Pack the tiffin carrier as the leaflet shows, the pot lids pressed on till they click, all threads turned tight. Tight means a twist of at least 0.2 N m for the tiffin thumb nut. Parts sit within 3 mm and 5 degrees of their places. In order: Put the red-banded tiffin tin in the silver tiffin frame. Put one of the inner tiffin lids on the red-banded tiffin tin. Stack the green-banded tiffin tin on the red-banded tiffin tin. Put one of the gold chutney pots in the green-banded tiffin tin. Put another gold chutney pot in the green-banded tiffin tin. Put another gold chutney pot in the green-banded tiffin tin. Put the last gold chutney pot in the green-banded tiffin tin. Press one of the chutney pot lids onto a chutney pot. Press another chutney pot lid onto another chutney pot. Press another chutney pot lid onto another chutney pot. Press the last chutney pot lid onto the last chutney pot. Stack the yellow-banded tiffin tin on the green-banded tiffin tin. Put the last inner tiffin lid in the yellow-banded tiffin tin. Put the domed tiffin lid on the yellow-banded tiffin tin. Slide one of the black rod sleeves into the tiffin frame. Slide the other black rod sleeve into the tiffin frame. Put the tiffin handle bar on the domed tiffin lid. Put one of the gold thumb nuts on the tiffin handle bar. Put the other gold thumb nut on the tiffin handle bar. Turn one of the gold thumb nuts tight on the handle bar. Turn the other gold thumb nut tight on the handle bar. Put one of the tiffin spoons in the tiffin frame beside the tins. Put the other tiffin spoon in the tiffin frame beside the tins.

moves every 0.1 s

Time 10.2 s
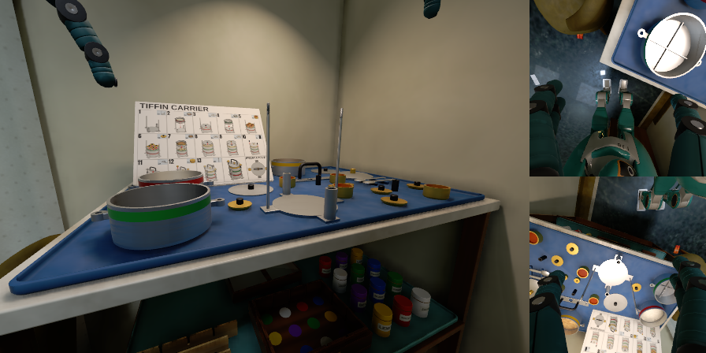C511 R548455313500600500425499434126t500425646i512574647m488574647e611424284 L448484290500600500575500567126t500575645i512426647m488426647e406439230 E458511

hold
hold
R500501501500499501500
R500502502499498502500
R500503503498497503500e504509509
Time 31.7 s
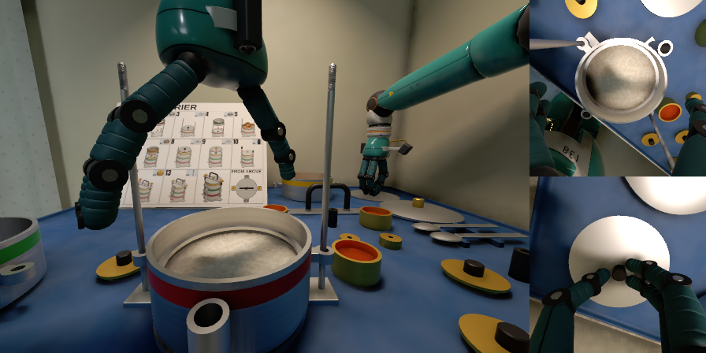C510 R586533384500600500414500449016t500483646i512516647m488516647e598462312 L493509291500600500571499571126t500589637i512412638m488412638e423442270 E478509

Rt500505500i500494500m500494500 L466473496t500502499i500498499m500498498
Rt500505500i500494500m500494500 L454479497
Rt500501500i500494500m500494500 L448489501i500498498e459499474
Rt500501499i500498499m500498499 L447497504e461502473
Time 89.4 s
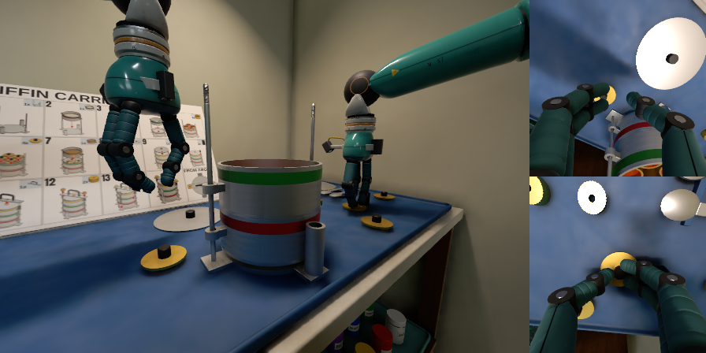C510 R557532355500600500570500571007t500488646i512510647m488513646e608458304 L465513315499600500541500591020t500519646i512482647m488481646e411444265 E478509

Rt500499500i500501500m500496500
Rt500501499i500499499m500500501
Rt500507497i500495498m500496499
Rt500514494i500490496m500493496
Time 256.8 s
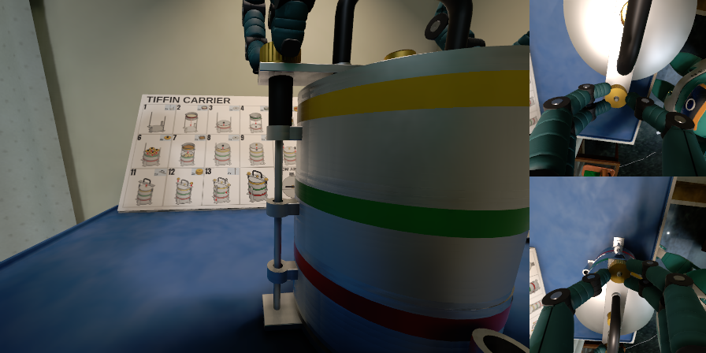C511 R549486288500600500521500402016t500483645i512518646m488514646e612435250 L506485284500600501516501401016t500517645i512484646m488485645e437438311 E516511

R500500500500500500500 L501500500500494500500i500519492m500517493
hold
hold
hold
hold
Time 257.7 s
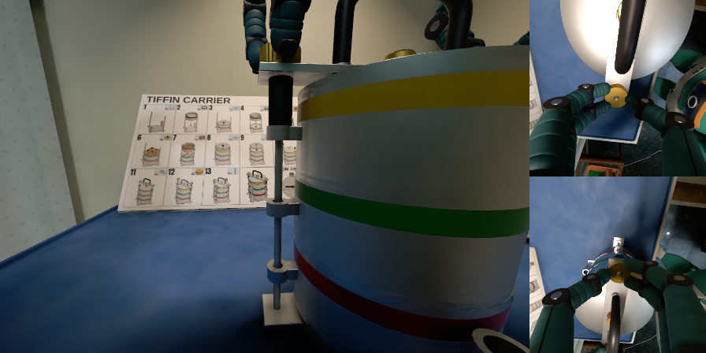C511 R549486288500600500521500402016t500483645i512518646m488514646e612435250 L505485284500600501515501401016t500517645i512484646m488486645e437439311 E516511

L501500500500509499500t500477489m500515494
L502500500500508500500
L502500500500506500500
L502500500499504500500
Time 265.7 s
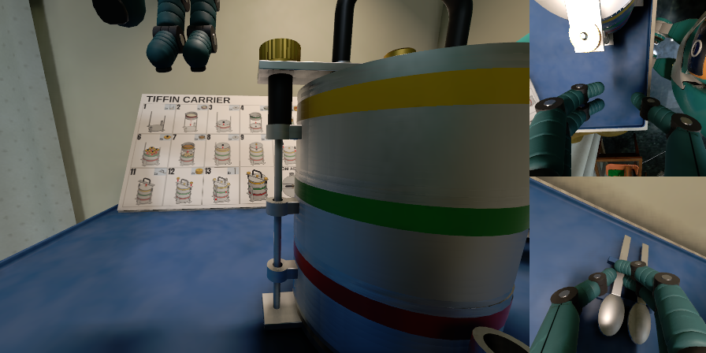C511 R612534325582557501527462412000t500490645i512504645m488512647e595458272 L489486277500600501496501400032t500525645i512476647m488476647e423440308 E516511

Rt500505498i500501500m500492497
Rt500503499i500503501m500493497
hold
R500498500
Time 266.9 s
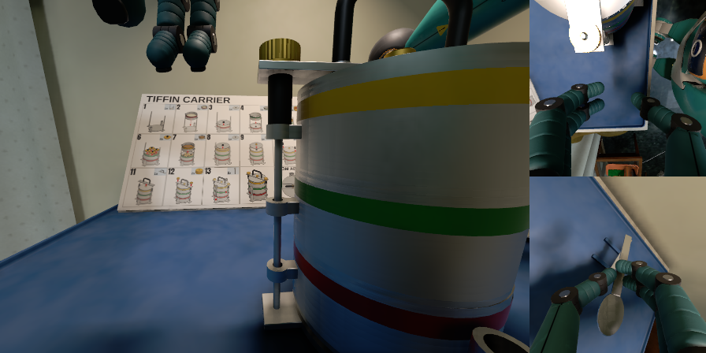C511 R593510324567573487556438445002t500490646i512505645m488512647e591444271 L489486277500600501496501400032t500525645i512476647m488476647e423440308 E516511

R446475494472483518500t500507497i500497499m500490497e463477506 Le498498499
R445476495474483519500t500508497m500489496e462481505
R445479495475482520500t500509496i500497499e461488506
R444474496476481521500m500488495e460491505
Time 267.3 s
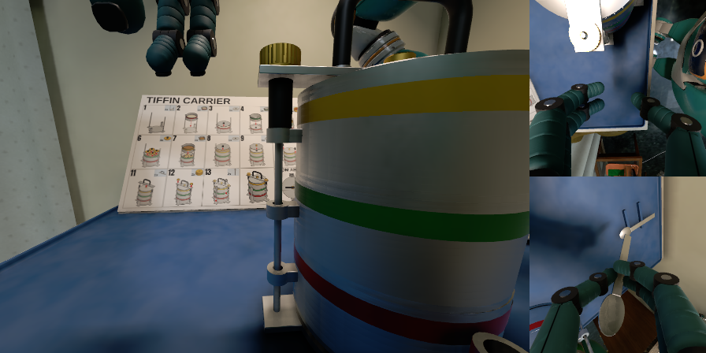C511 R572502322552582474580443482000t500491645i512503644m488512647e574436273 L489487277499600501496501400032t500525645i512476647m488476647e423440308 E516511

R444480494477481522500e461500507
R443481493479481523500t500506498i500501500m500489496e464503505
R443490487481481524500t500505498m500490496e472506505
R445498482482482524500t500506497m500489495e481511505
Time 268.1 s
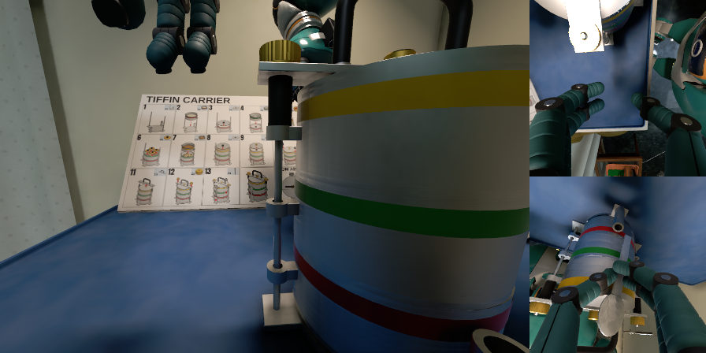C511 R527498311515584447587515547000t500491645i512502644m488512647e557443278 L489486277500600501496501400032t500525645i512476647m488476647e423440308 E516511

R496513497496495508500t500505498i500501500m500490496
Rt500502499i500503501m500492497
R500500500500500501500
Rt500503499
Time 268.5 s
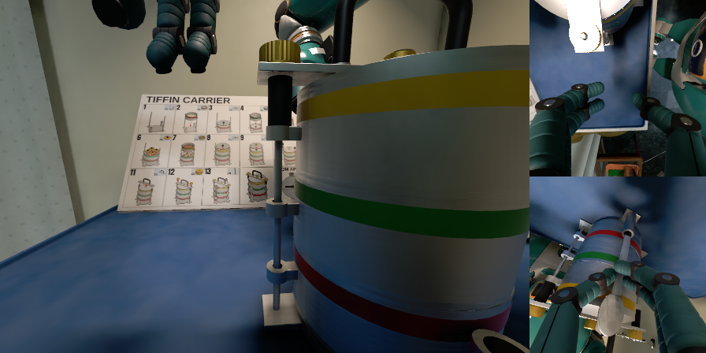C511 R525501310511583445583523550001t500490645i512504645m488512647e558446279 L489486277500600501496501400032t500525645i512476647m488476647e423440308 E516511

R500501500500501500500
R501504500498506499500
R501506499497510498500
R501505499498508499500
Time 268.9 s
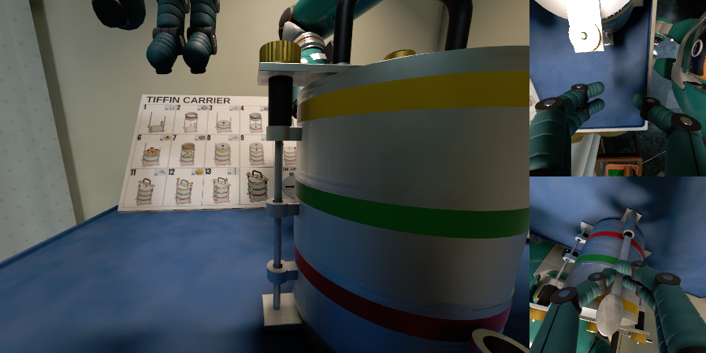C511 R525502310508582443586523545002t500489646i512505645m488511647e559447280 L489486277500600501496501400032t500525645i512476647m488476647e423440308 E516511

hold
hold
hold
R500501500
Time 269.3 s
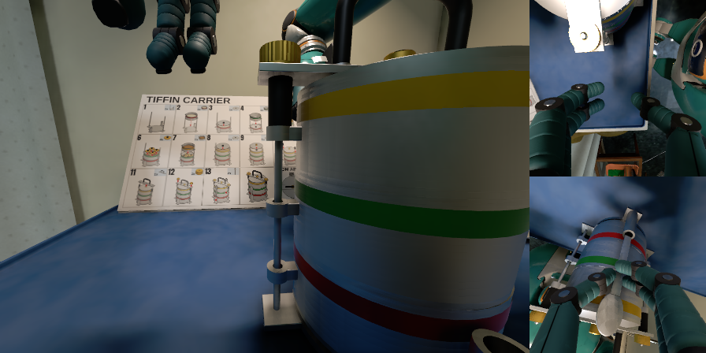C511 R525503310506581442588523541002t500489646i512505645m488511647e560448280 L489486277500600501496501400032t500525645i512476647m488476647e423440308 E516511

R500502501
R500503501
R500504500
R500505500
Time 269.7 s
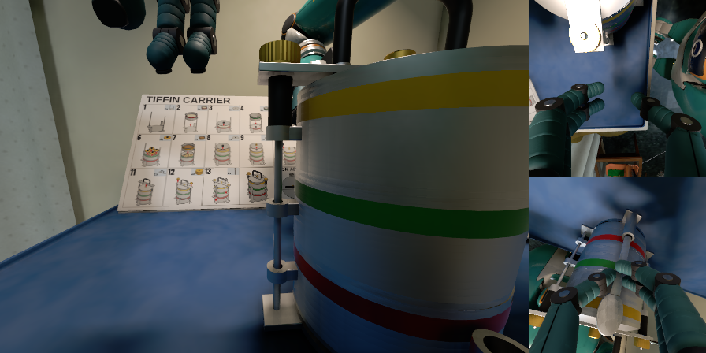C511 R525504310506581442588523541002t500489646i512505645m488511647e559448280 L489486277500600501496501400032t500525645i512476647m488476647e423440308 E516511

R500505500
R500504500
R500502500
hold
hold
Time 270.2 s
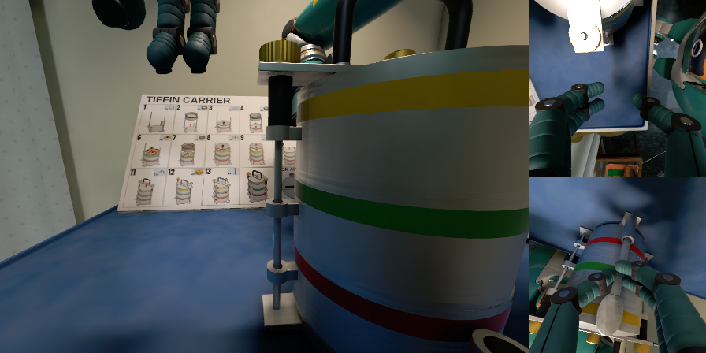C511 R525506310506581442588523541002t500489646i512505645m488511647e560449280 L489486277500600501496501400032t500525645i512476647m488476647e423440308 E516511

R500507500
R500515500500500499500
R501519500
R501518501500500499500
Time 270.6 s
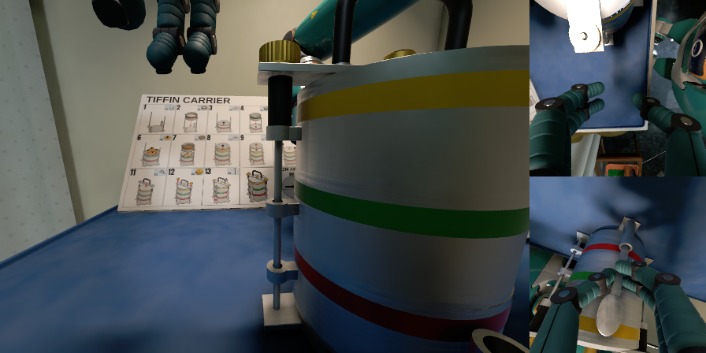C511 R526511310507581442589522541002t500489646i512505645m488511647e560452281 L489486277500600501496501400032t500525645i512476647m488476647e423440308 E516511

R500515500
R500513500
R500510500
R500507500
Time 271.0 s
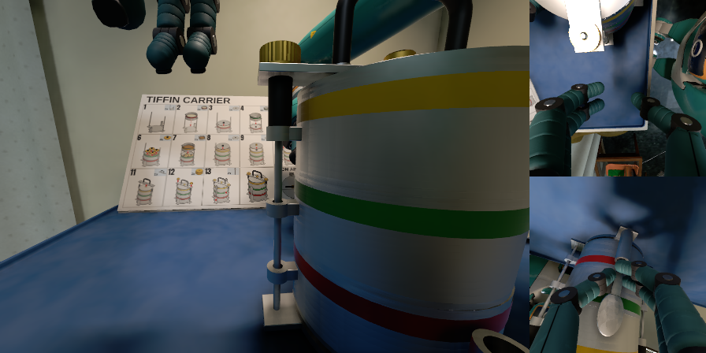C511 R526516310507581441589522541002t500489646i512505645m488511647e560455282 L489486277500600501496501400032t500525645i512476647m488476647e423440308 E516511

R500503500501500499500
hold
R500500500500500500500t500505498
hold
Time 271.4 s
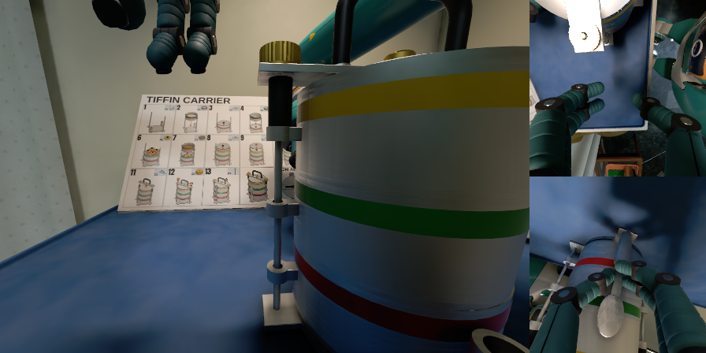C511 R526517310508581442589521541002t500489646i512505645m488511647e560455282 L489486277500600501496501400032t500525645i512476647m488476647e423440308 E516511

Rt500503499m500495498
Rt500501500m500498500
Rt500499500i500501500m500501500
Rt500498500i500503500m500502500
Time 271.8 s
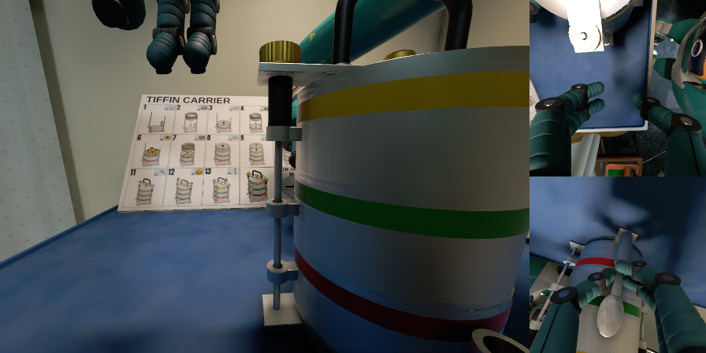C511 R526517310507581442589521541004t500488646i512505645m488512647e560455282 L489486277500600501496501400032t500525645i512476647m488476647e423440308 E516511

Rt500496500i500504500m500503500
Rt500495500i500505500m500504500
Rt500494500i500509501m500506500
Ri500508501m500503499
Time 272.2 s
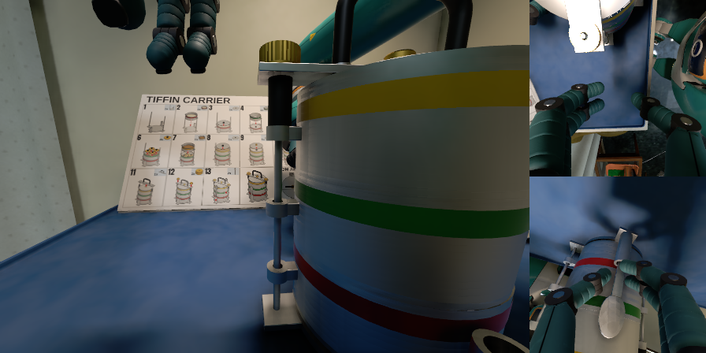C511 R526517310507581442589521541015t500483646i512512645m488517647e560455282 L489486277500600501496501400032t500525645i512476647m488476647e423440308 E516511

Ri500507501
R500500501
hold
hold
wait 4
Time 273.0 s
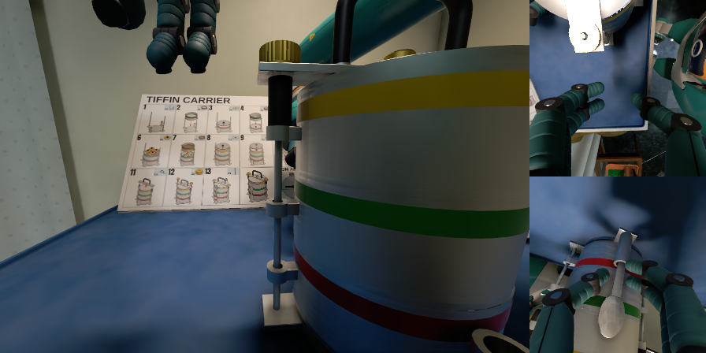C511 R526517310507581442589521541019t500481646i512517646m488517646e559455282 L489486277500600501496501400032t500525645i512476647m488476647e423440308 E516511

R499495511
R499489521500501499500
R500489520503503495500
R504492514506506489500
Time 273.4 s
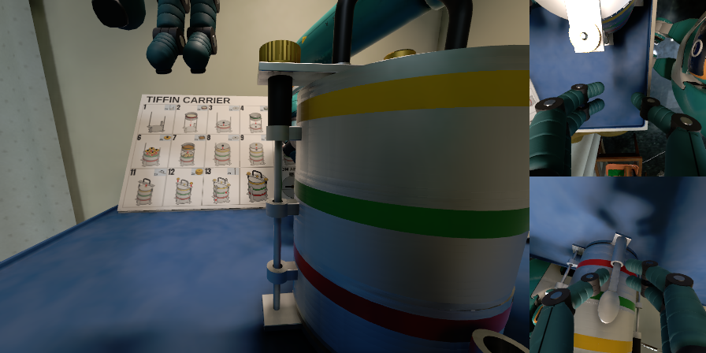C511 R526514316508582443590518539019t500481646i512517646m488517646e551458282 L489486277500600501496501400032t500525645i512476647m488476647e423440308 E516511

R513493511508509485500
R522493510509511482500i500501500
R534492509512512480500e514476497
R543492507514513480500
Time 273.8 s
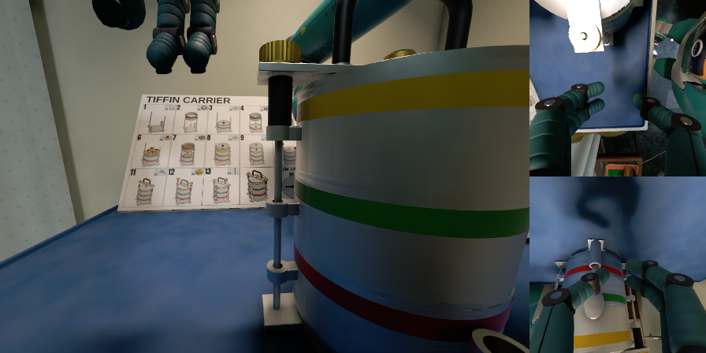C511 R533511320520584450596494527020t500481646i512518646m488517646e552453281 L489486277500600501496501400032t500525645i512476647m488476647e423440308 E516511

R550495503516515479500
R552500499517516478500
R550505495519517478500
R548509492521517478500e522471486
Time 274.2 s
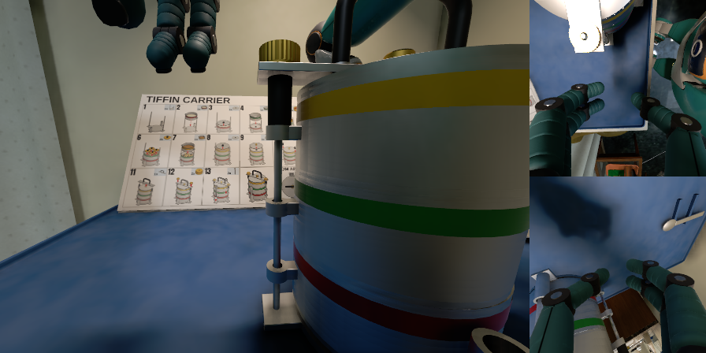C511 R557511321540585465590456496020t500481646i512518646m488517646e565440277 L489486277500600501496501400032t500525645i512476647m488476647e423440308 E516511

R547511491522517479500e518476487
R548511492523516480500e524487490
R548511494524515481500e532498492
R550511496525515482500e531502493
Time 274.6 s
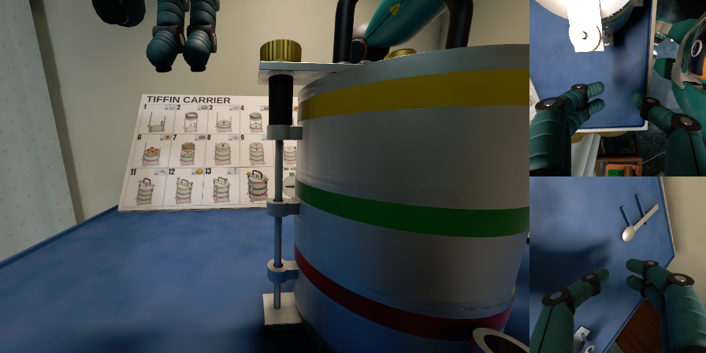C511 R576515318557579478571440463020t500481646i512518646m488517646e576433272 L489486277500600501496501400032t500525645i512476647m488476647e423440308 E516511

R550513497526515483500e531508494
R548512499526514484500e530511494
R545513499525512486500e531516494
R542511500524510487500e523514496
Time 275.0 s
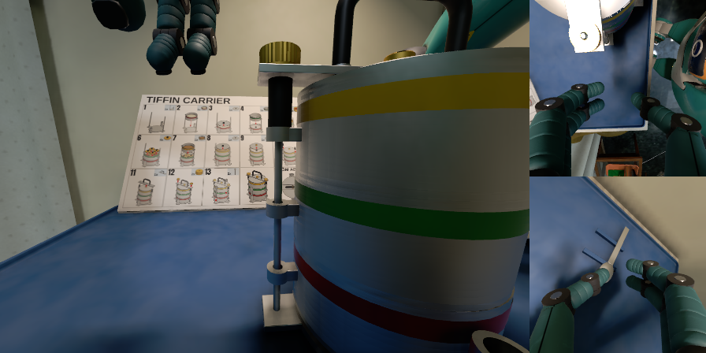C511 R600520316574567494541448425020t500481646i512518646m488517646e589438269 L489486277500600501496501400032t500525645i512476647m488476647e423440308 E516511

R535510499520508489500e520514496
R527506500516506492500e517512496
R516507499509504496500e512510498
hold
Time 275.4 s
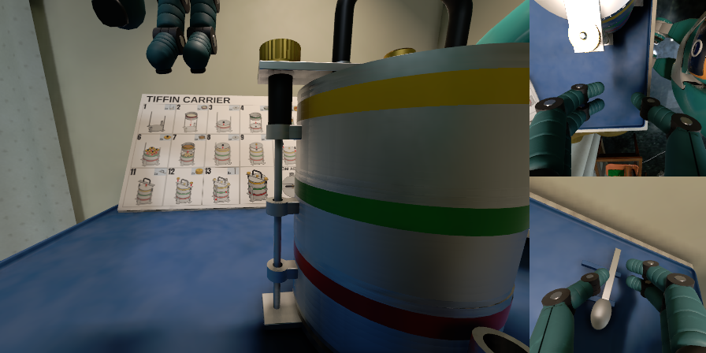C511 R612524316582558501527462412020t500481646i512518646m488517646e596443267 L489486277500600501496501400032t500525645i512476647m488476647e423440308 E516511

hold
hold
R500510500
R500520500499499500500
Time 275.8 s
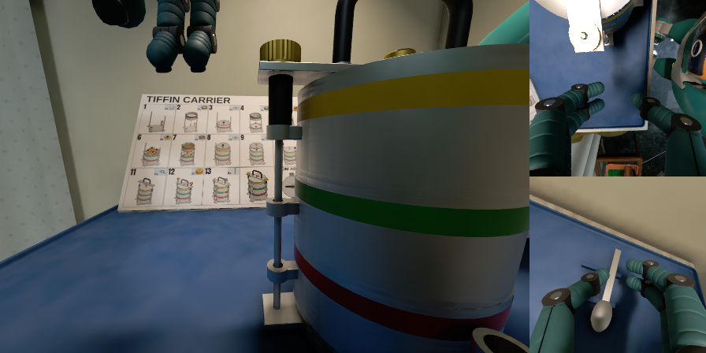C511 R612525316582557501527462411020t500481646i512518646m488517646e596444268 L489486277500600501496501400032t500525645i512476647m488476647e423440308 E516511

R500521500
R500517500
R500512500
R500509500
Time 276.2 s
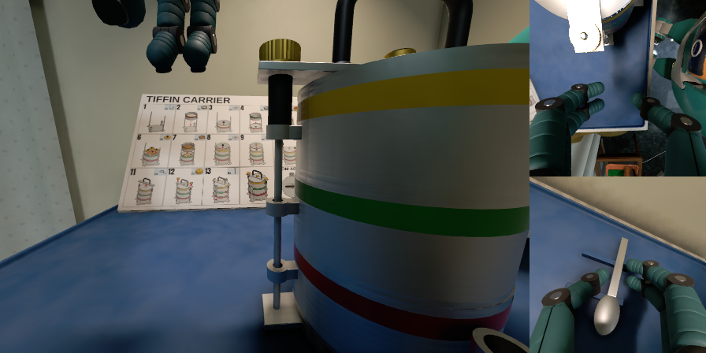C511 R612532316582557501528462412020t500481646i512518646m488517646e596449270 L489486277500600501496501400032t500525645i512476647m488476647e423440308 E516511

hold
hold
R500503499t500504500i500497500m500496500
Rt500505500i500496500
Rt500505500i500496500m500496500
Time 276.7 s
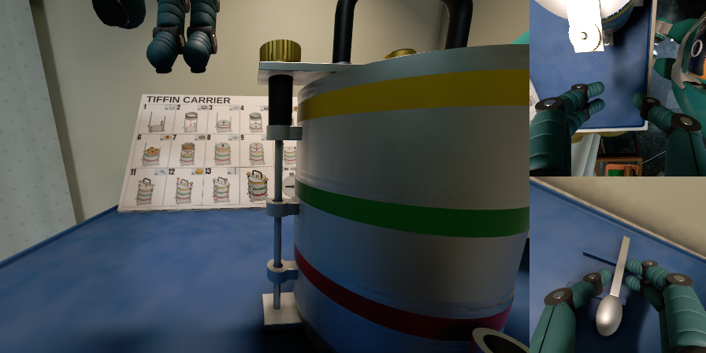C511 R612533316582557501528462412016t500484646i512517646m488516646e596450270 L489486277500600501496501400032t500525645i512476647m488476647e423440308 E516511

Rt500505500i500496500m500495500
Rt500505500i500496500
Rt500502500i500496500m500495500
Rt500499500i500496500m500501500
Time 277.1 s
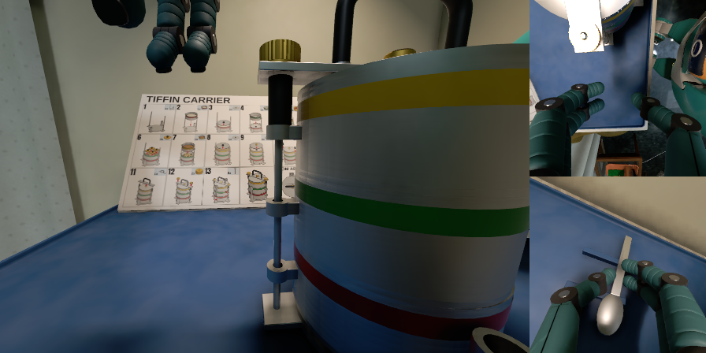C511 R612534316582557501528462412006t500489646i512511646m488513647e596450270 L489486277500600501496501400032t500525645i512476647m488476647e423440308 E516511

Ri500496500m500500499
Ri500496500
Ri500495500
Ri500495500
Rt500503499i500499499m500497499
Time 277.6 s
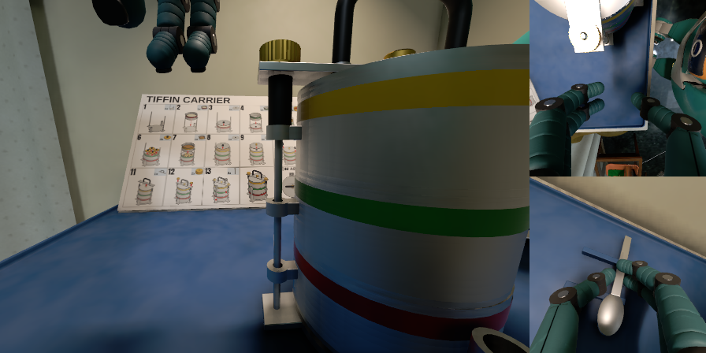C511 R612534316582557501528462412004t500489645i512506647m488514647e596450270 L489486277500600501496501400032t500525645i512476647m488476647e423440308 E516511

Rt500507497i500498498m500494498
Rt500510496i500496497m500492497
Rt500507497i500498499m500493498
Rt500503499i500501500m500495498
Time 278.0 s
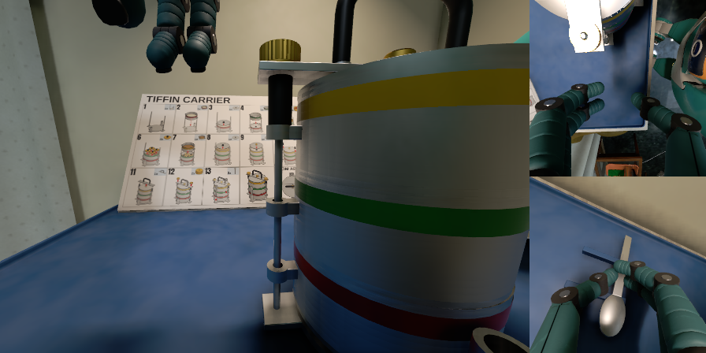C511 R612534316582557501528462412000t500492644i512503644m488514646e596450270 L489486277500600501496501400032t500525645i512476647m488476647e423440308 E516511

Rt500501500i500502501
hold
hold
R500488500500499502500
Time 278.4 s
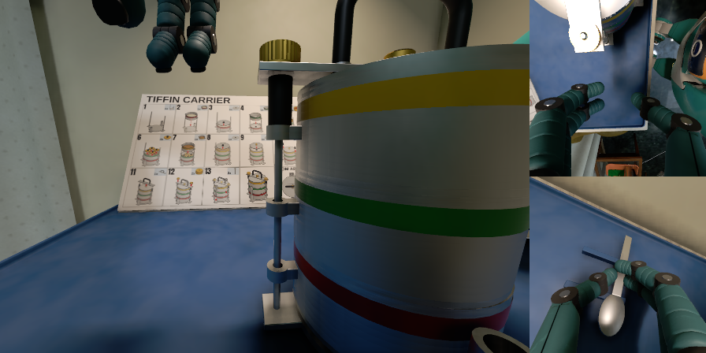C511 R612534316582557501528462412001t500491645i512505645m488514646e596450270 L489486277500600501496501400032t500525645i512476647m488476647e423440308 E516511

R498475500500498505500
R493469500500494511500
R485470499499490518500
R473472498500486525500t500504498m500495499
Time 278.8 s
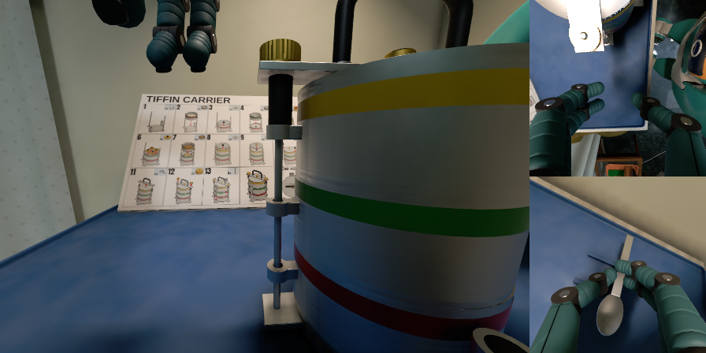C511 R609523316571570507541467415002t500490645i512505645m488513646e603440261 L489486277500600501496501400032t500525645i512476647m488476647e423440308 E516511

R463475498502483528500t500505498i500499500m500494499e528478462
R456481497504480529500i500498499m500493498e526486464
R453487497505479529500t500506497i500497499m500492497
R454493498506480528500t500506497m500491497
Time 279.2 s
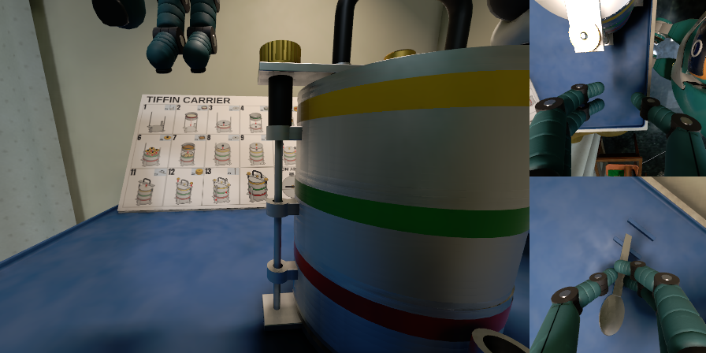C511 R592515316537589525568492428000t500491645i512504645m488514647e614434246 L489486277500600501496501400032t500525645i512476647m488476647e423440308 E516511

R457496498508481525500t500507497i500497499m500490496
R464498498508484520500
R472498499507487516500
R484500499504493510500
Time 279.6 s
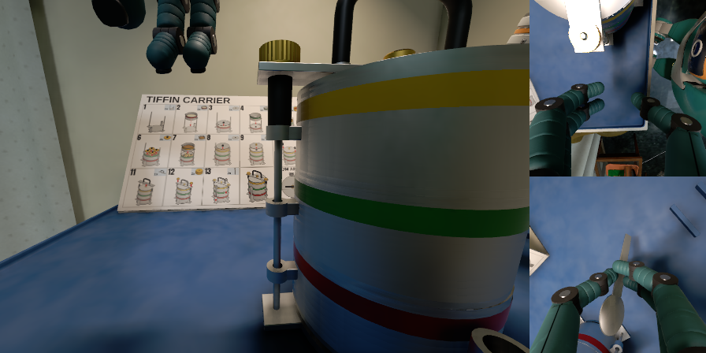C511 R573513316496591542583527450000t500492645i512502644m488513647e622438238 L489486277500600501496501400032t500525645i512476647m488476647e423440308 E516511

R494500500t500505498i500499500m500491497
Ri500501500m500492497
Rt500502500i500502501m500494498
hold
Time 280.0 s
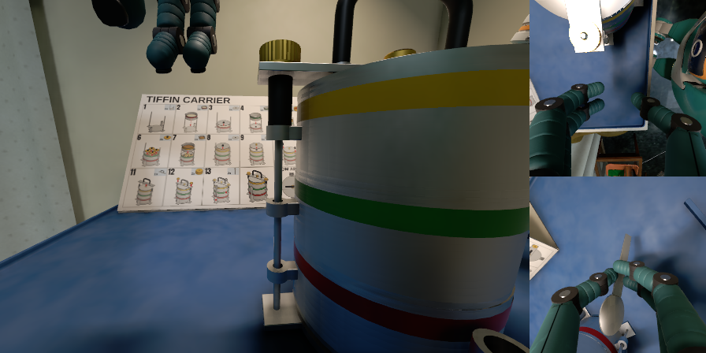C511 R572513316492590543582530452000t500491645i512503645m488513647e623439237 L489486277500600501496501400032t500525645i512476647m488476647e423440308 E516511

hold
R500501499
R500502499
hold
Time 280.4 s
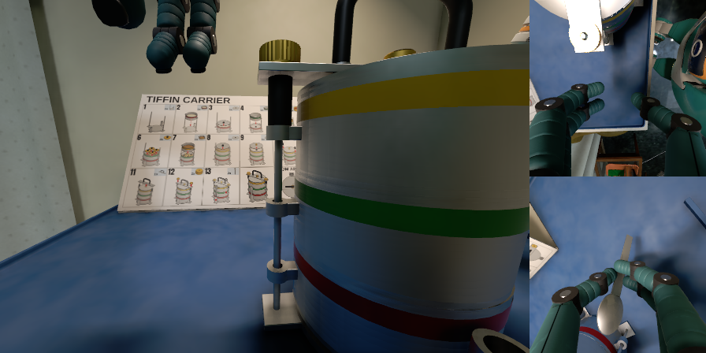C511 R571513316492590543582530452001t500491646i512504645m488513647e623439237 L489486277500600501496501400032t500525645i512476647m488476647e423440308 E516511

hold
hold
B496500497
B486501489
B471503477
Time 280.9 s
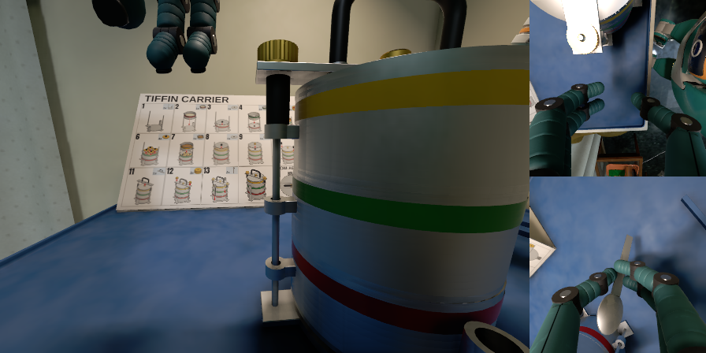C511 R572514316492590542582530452001t500491646i512504645m488513647e622439235 L489486277500600501496501400032t500525645i512476647m488476647e423440307 E516511

B457504466
B447505459
B442506455
B442507454
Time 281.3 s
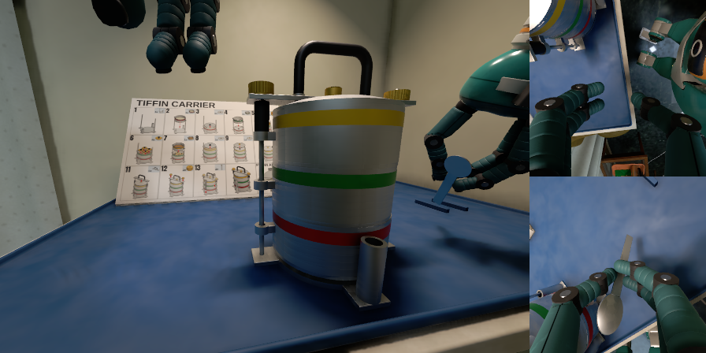C511 R572514316492590543582530452001t500491646i512504645m488513647e622439237 L489486277499600501496501400032t500525645i512476647m488476647e423440308 E516511

B447506457
B455505464
B468503474
B483502486
